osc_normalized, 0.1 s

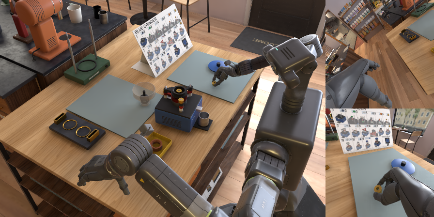R 408 -522 35, 42 33 -84, 62 -78 1, 9, tips 15 29 125, 15 63 126, 6 44 67, -10 42 59, -22 40 54. L 397 486 409, 0 0 -100, -100 0 0, 96, tips 15 12 123, 21 -106 124, 4 -106 125, -13 -107 122, -28 -104 102. Base. Camera 27 858 1142, 34 -65 -68, -90 -44 -2

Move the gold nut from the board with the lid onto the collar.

[-0.006, -0.010, 0.000, -0.065, 0.081, 0.006, 1.00, 0.000, 0.000, 0.000, 0.000, 0.000, 0.000, 0.000, 0.000, 0.000, 0.000, 0.000, 0.000, 0.000, 0.000, 0.000, 0.000, 0.000, 0.000, 0.000, 0.000, 0.000, -1.00, 0.000, 0.000, 0.000, 0.000, 0.000, 0.000, 0.000, 0.000, 0.000, 0.000, 0.000, 0.000, 0.000, 0.000, 0.000, 0.000, 0.000, 0.000]
